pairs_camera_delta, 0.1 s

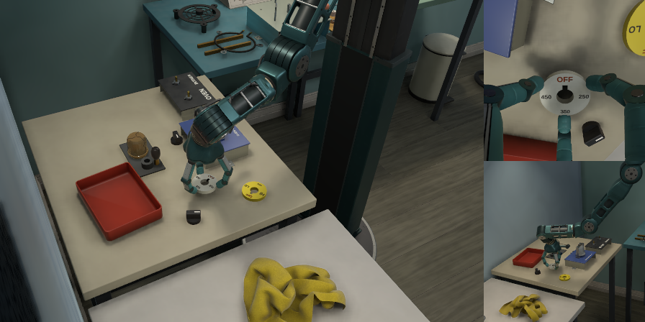R -95 50 1233, -4 74 67, 33 64 -69, 58, tips 0 -37 152, 33 19 152, -32 19 152. Base. Camera 896, 4 -74 -67

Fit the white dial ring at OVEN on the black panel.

position x=-13 y=-10 z=-12 rotation rx=-3.2 ry=+4.8 rz=+5.0 grip=-15 thumb thumb_x=+0 thumb_y=+7 thumb_z=-2 index index_x=-9 index_y=-6 index_z=-3 middle middle_x=+9 middle_y=-6 middle_z=-3 | base forward=+0 left=+0 turn_left=+0.0
